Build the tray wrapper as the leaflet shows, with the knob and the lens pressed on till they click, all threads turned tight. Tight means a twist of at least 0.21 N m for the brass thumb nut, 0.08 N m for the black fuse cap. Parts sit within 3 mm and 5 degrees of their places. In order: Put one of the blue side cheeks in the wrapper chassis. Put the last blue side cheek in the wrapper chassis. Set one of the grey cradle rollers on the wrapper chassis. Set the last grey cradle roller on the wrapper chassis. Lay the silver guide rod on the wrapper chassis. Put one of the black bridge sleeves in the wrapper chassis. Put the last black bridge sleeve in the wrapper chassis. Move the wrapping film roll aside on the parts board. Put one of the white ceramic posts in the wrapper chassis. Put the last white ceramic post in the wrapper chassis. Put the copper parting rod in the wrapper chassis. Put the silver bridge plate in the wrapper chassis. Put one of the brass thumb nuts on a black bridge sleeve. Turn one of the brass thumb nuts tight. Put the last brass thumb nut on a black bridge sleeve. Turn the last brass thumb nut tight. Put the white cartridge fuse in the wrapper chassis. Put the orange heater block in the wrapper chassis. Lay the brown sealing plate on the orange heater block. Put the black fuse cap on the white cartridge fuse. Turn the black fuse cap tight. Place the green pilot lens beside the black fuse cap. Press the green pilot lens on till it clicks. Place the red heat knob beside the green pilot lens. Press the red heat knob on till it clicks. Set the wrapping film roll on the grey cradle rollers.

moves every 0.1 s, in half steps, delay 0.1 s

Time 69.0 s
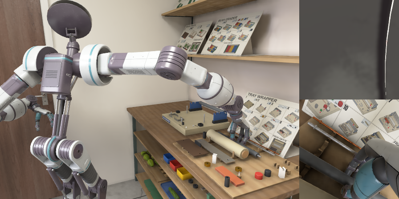C514 R619633531479598492592522534023t521536654i530579655m506579655e521516477 L306637620517589457402520503093t521499653i530385654m506385654e249598541

Rt502522493i499488496m500494497
Rt503530490i499482494m501491496
hold
Rt503529490i500482494m501490496
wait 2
R500492500
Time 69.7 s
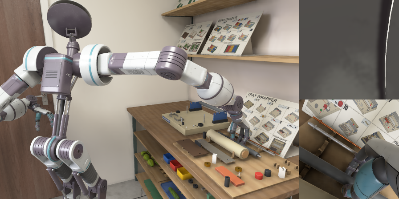C514 R619634531479598492592522534020t521538653i530578654m506579654e521516477 L306637620516589457402519503093t521499653i530385654m506385654e249598541

R500484500
R500474500
R498466500
R498454500
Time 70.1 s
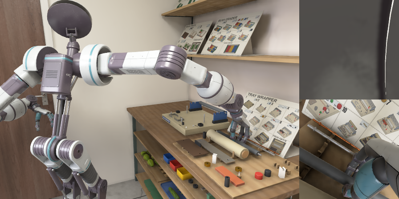C514 R619631531479598492592522534020t521538653i530578655m506579654e520515477 L307637620516589457402519503093t521499653i530385654m506385654e249598541

R500446500
R500446504e487488487
R497446512500500498500e487488487
R496448530502500496500e488484491
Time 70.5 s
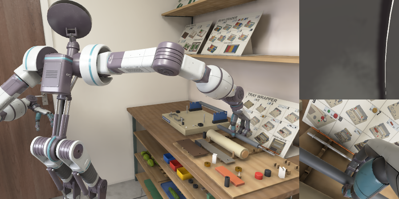C514 R619620531480598492592522534020t521538653i530578655m506579654e517512474 L306637620516589457402519503093t521499653i530385654m506385654e249598541

R491448548502500492500e492480496
R488450573505500488500e496478500
R485452593505500484500e502484504
R484458605507500482500e509494511
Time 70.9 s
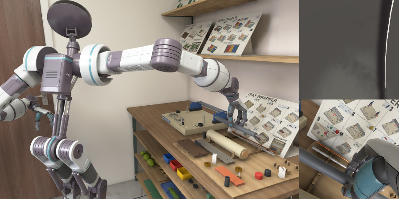C514 R617609542486599494593515534020t521538653i530578655m506579654e516508473 L306637620516589457402519503093t521499653i530385654m506385654e249598541

R482464611507500482500e511498513
R482474613507500482500e519512517
R482482615507500480500e525524521
R482488619509500480500e530528530
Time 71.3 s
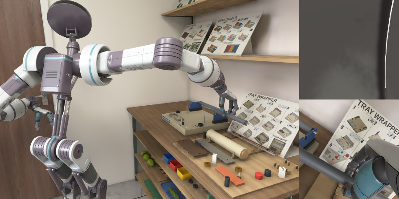C514 R614601566499600499594501534020t521538653i530578655m506579654e518508476 L306637620516589457402519503093t521499653i530385654m506385654e249598541

R482494619509500480500e534534536
R482498619507500480500e540538544
R482500619507500478500e541536548
R482504617507500478500e545532559
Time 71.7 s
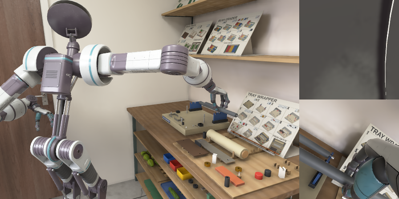C514 R611599592514599504593485533020t521538653i530578654m506579654e526515483 L306637620516589457402519503093t521499653i530385654m506385654e249598541

R482506617507500480500e546526567
R482506619507500480500e548524577
R482508619507500480500e548520585
R482512615507500480500e545518591
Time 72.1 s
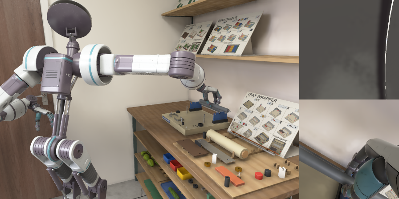C514 R608600618529595510590469532020t521538653i530578654m506579654e536521498 L306637620516589457402519503093t521499653i530385654m506385654e249598541

R484516607507500480500
R487520587505500484500
R490522566505500488500
R494520538502500492500
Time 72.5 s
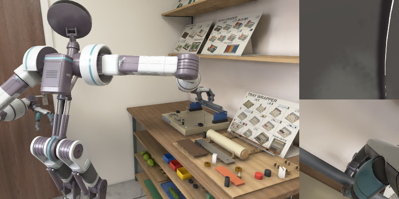C514 R606603641542590514585456530020t521538653i530578654m506579654e545524518 L306637620516589457402519503093t521499653i530385654m506385654e249598541

R497514518
R500504506502500498500
R498500502
hold
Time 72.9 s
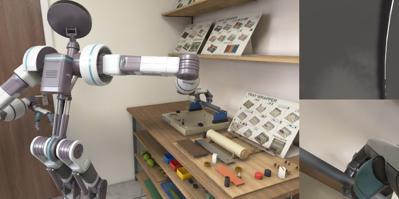C514 R605607647545588515583453529020t521538653i530578654m506579654e547526525 L306637620516589457402519503093t521499653i530385654m506385654e249598541

hold
hold
R500502500t504528490m500490496
R500506500
R500506500
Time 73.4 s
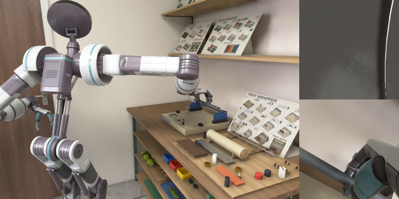C514 R605607647545588516583452529020t521538653i530578654m506579654e547526525 L306637620516589457402519503093t521499653i530385654m506385654e249598541

R500506500
R500508500
R500510498
R500508498
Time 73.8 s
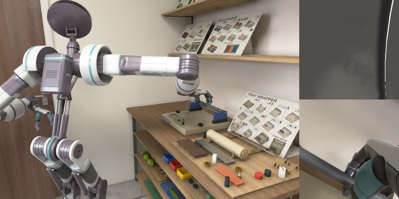C514 R605609647545588516583452529020t522538653i530578654m506579654e547526525 L306637620516589457402519503093t521499653i530385654m506385654e249598541

R500508500
R500510500
R500510500
R500508500
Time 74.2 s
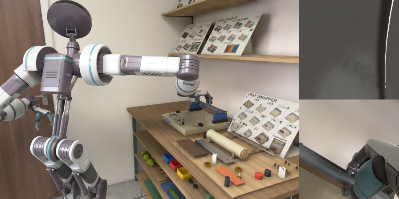C514 R605611647545588516583452529020t522538653i530578654m506579654e548526526 L306637620516589457402519503093t521499653i530385654m506385654e249598541

R498508500
R498510500
R500510500
R500508500
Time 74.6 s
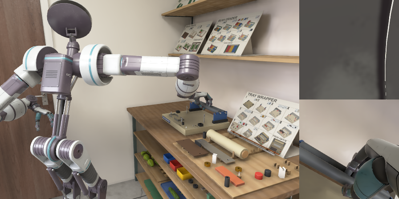C514 R605613646545588516583452529020t522538653i530578654m506579654e548526527 L306637620516589457402519503093t521499653i530385654m506385654e249598541

R500506500
R500504500498502500500
hold
R500504500500500500500
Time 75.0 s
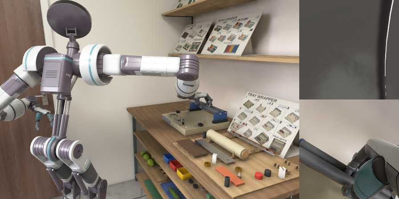C514 R605614646545588515583452529020t522538653i530578655m506579654e548527528 L306637620517589457402520503093t521499653i530385654m506385654e249598541

hold
hold
R500500500
hold
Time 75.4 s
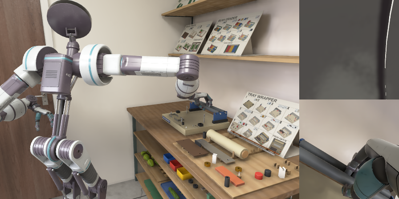C514 R605614646545588515583452529020t522538653i530578655m506579654e548527528 L306637620517589457402520503093t521499653i530385654m506385654e249598541

hold
hold
R500500500
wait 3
Rt504526491
Rt502513496i500491497m500495498
Rt500499500i500500501m500500501
Ri500501500m500501500
hold
Rt500500499i500501499m500501499
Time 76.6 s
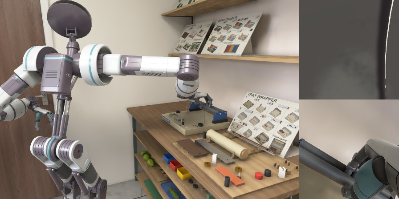C514 R605614647545588515583452529023t521536653i530580655m506580655e548527528 L306637620517589457402520503093t521499653i530385654m506385654e249598541

Rt500499500i500501500m500501500
Rt500495500i500505500m500505500
Rt500495500
Rt500497500i500503500m500503500
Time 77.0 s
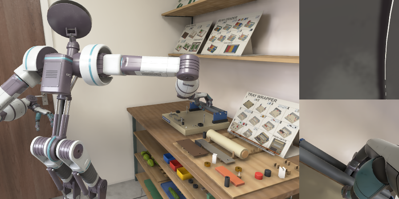C514 R605614647545588515583452529027t521535653i530582655m506582655e548527528 L306637620516589457402519503093t521499653i530385654m506385654e249598541

hold
R498498500m500499500
R496496498
R494486498
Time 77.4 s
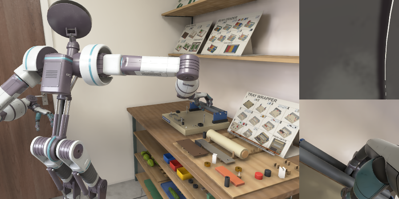C514 R605614646545588515583452529033t521531653i530585655m506585655e548527528 L306637620516589457402519503093t521499653i530385654m506385654e249598541

R490476495
R488464495
R490456493i500499500m500499500
R499456484500500496500t500503500i500496500m500496500
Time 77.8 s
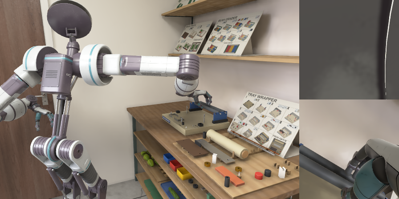C514 R603608646545588515583452529033t521532653i530585655m506584655e547526525 L306637620517589457402520503093t521499653i530385654m506385654e249598541

R506464468502500492500t500504500i500494500m500495500
R517472445505500488500t500504500i500494500m500495500
R524482421507500482500t500504500m500496500
R529490401509500478500t500503500e468488422
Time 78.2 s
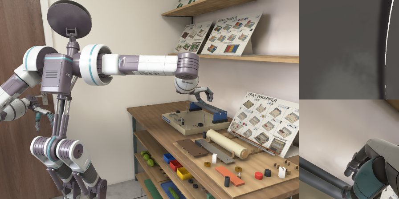C514 R605600637551584517579446528023t521535653i530579655m506579655e544523516 L306637620517589457402520503093t521499653i530385654m506385654e249598541

R532496394509498478500i500497499e464488422
R536500388507498482500t501510498i499492498m500496499e460486422
R536502386505500486500t500501500i499500500m500500499e458482424
R538504388502500492500i500502501m500501500e458486432
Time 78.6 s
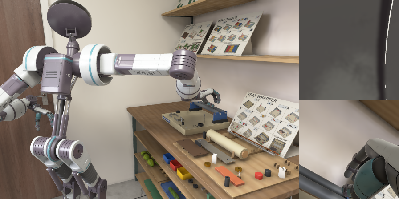C514 R613599613563575522570433525012t522542652i530573654m506575654e537520499 L306637620517589457402520503093t521499653i530385654m506385654e249598541

R538504390
R538510390500500502500
R538518392500500504500
R538532394498500506500
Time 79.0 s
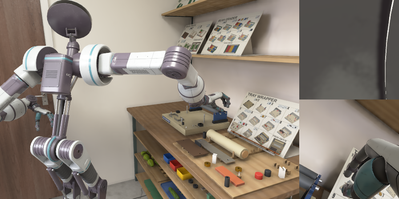C514 R621600589564574522569432525018t521539653i530577655m506577654e527517485 L306637620517589457402520503093t521499653i530385654m506385654e249598541

R536540398498500506500
R533548400498500506500
R535550400498500506500e476518471
R535550404497500512500e479512477
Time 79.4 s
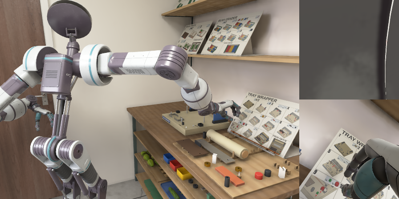C514 R629610567561577521572436526018t521539653i530577655m506577654e521516477 L306637620517589457402520503093t521499653i530385654m506385654e249598541

R533548408495500520500
R532544418491500526500
R532540428488500531500
R527534443488500531500
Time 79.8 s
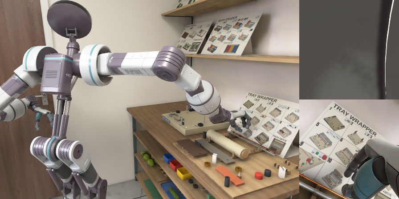C514 R635620547548586518581449529018t521539653i530577655m506577654e519517475 L306637620517589457402520503093t521499653i530385654m506385654e249598541

R520528459489500527500
R511522473491500520500
R507516484495500512500
R502510492
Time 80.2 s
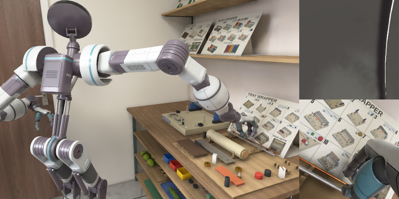C514 R639627539531594512589467532018t521539653i530577655m506577654e523511481 L306637620516589457402519503093t521499653i530385654m506385654e249598541

hold
hold
R500502500
R500508500
R500516500
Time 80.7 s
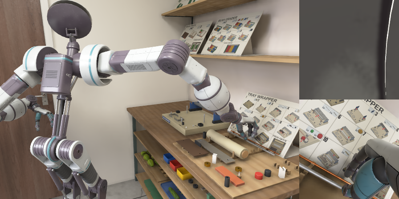C514 R639628538530595511589468532018t521539653i530577655m506577654e524511482 L306637620516589457402520503093t521499653i530385654m506385654e249598541

R500526498
R500532498498502500500
R500530500
R500522500500500500500
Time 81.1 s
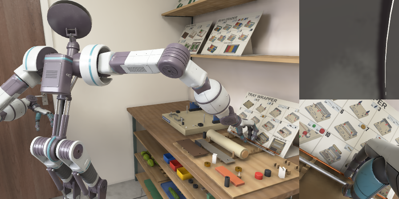C514 R639633538530595511589468532018t521539653i530577655m506577654e525514482 L306637620517589457402520503093t521499653i530385654m506385654e249598541

hold
hold
R500504500
Rt499499501i500497500m500498500
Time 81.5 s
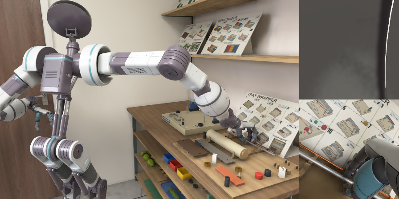C514 R639635538530595511589468532016t522541652i530577655m506577654e525517482 L306637620517589457402520503093t521499653i530385654m506385654e249598541

Rt500502501i500494500m500495500
Rm500495500
Rt500504500i500499499m500495500
Rt500504500i500500499m500500499
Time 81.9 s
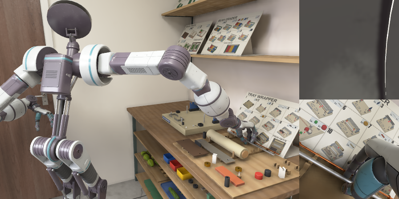C514 R639635538530595511589468532010t522543653i530573655m506573655e525517482 L306637620517589457402520503093t521499653i530385654m506385654e249598541

Rt499504500
Rt500499500m500499500
Rt500506498i500494498m500495499
Rt501514494i499488496m500492497
Rt502521492i499485495m501490496
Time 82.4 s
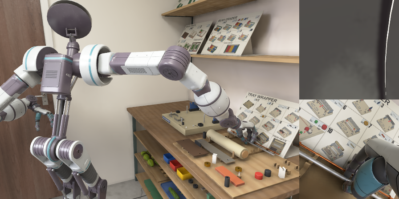C514 R639635538530595511589468532008t522546653i530574655m506574655e525517482 L306637620517589457402520503093t521499653i530385654m506385654e249598541

hold
hold
R500496500
R500488500
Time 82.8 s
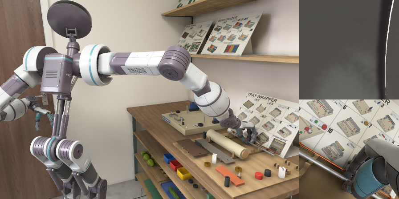C514 R639635538530595511589468532004t522547652i529571654m506572654e525517482 L306637620517589457402520503093t521499653i530385654m506385654e249598541

R500476500
R498464498
R498454500
R500448500
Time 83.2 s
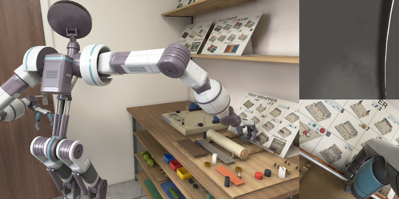C514 R639631538530595511589468532004t522547652i529571654m506571654e525513482 L307637620516589457402519503093t521499653i530385654m506385654e249598541

R500446502
R500446504
R493446514e496448508
R487446527502500498500e497446512
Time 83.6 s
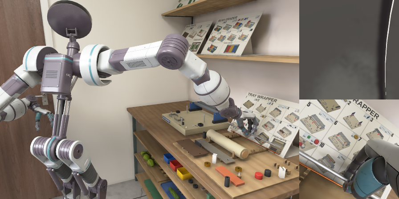C514 R639620538530595511589468532004t522547652i529571654m506571654e523503482 L307637620516589457402519503093t521499653i530385654m506385654e249598541

R479446547502500494500
R472446565503500490500
R466448582505500488500
R459454594505500488500
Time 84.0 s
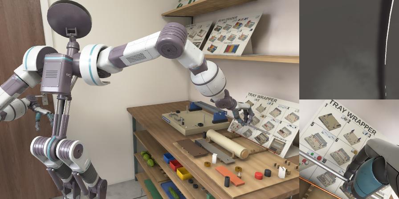C514 R635608548534593512588464531004t522547652i529571654m506571654e522492485 L306637620516589457402519503093t521499653i530385654m506385654e249598541

R457464600505500486500
R456474602505500486500
R456484604507498486500
R456492608507498486500
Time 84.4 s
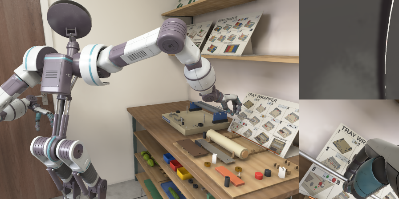C514 R626600569544589515584454530004t522547652i529571654m506571654e524489488 L306637620516589457402519503093t521499653i530385654m506385654e249598541

R456498608505500484500
R454502610505500484500
R454504610507500486500
R454502610507500486500
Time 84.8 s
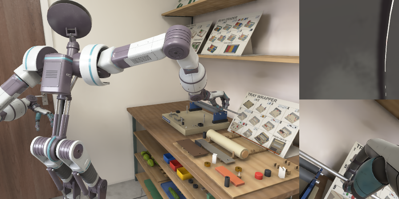C514 R617599593553583518578444528004t522547652i529571654m506571654e530496494 L306637620516589457402519503093t521499653i530385654m506385654e249598541

R454504608505500484500
R454508608505500484500
R456510608505500484500
R456512608505500486500
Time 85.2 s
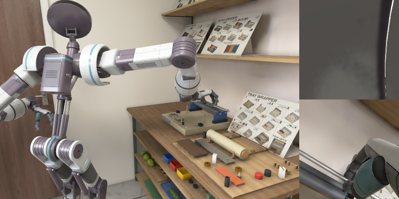C514 R607599616562576521571435525004t522547652i529571654m506571654e539508506 L306637620516589457402519503093t521499653i530385654m506385654e249598541

R459520596505500488500
R466526582505498488500
R475528559503500490500
R482528539502500494500
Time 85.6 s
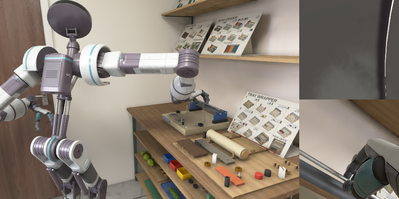C514 R599603638569569524565427523004t522547652i529571654m506571654e547522522 L306637620516589457402519503093t521499653i530385654m506385654e249598541

R489524519
R496516506
R500508500500500498500
R500502500
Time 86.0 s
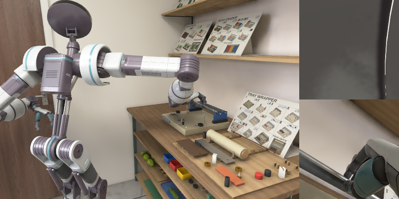C514 R597608643570567525563425522004t522547652i529571654m506571654e548528529 L307637620516589457402519503093t521499653i530385654m506385654e249598541

Rm500493497
hold
hold
R500502500498496500500
R500506500496494498500
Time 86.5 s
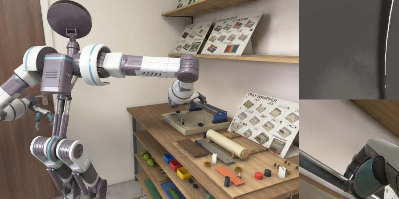C514 R597609643571566525562425522004t522547652i529571654m506571654e548528530 L306637620516589457402519503093t521499653i530385654m506385654e249598541

R500508498
R500508498
R500508500
R500510500
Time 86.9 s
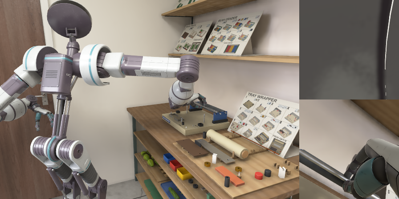C514 R597610643571566525561425525004t522547652i529571654m506571654e548528529 L306637620516589457402519503093t521499653i530385654m506385654e249598541

R498510500
R498508500
R500508500
R500508500
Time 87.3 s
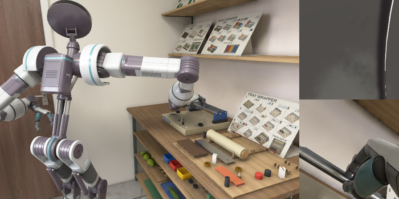C514 R597613643571566525561425525004t522547652i529571654m506571654e548529530 L306637620516589457402519503093t521499653i530385654m506385654e249598541

R500508500
R500506500
hold
hold
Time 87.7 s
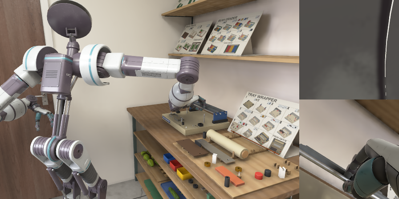C514 R597614643571566525561425525004t522547652i529571654m506571654e549530531 L306637620516589457402520503093t521499653i530385654m506385654e249598541

Rt501510497i500493498m500496499
Rt500499500i500499500m500499500
Ri500501500m500501500
Rt500499500
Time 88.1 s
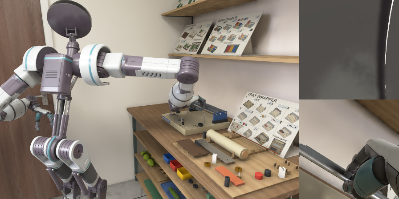C514 R597614643571566525561425525005t522546653i530572655m506572655e549530531 L306637620517589457402520503093t521499653i530385654m506385654e249598541

Ri500500499m500501499
Rt500499500i500501500
R500502500t500497500i500502500m500502500
Rm500502500
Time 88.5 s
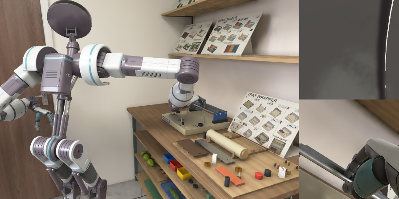C514 R597614643571566525561425525009t522545653i530574654m506574654e549530531 L306637620516589457402519503093t521499653i530385654m506385654e249598541

R498498500t500499500
R494494498
R488486495
R484476493t500499500i500499500
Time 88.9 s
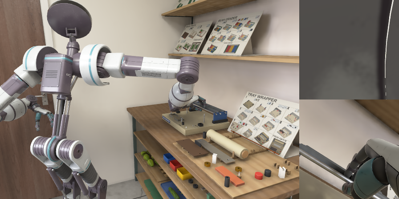C514 R596614643571566525561425525012t522543653i530576655m506575654e549530531 L306637620516589457402519503093t521499653i530385654m506385654e249598541

R482466493t500498500
R484458493i501500500
R489458483500500502500t500495501i500504500m500503500
R494462468498500504500t500492501i500507500m500507500
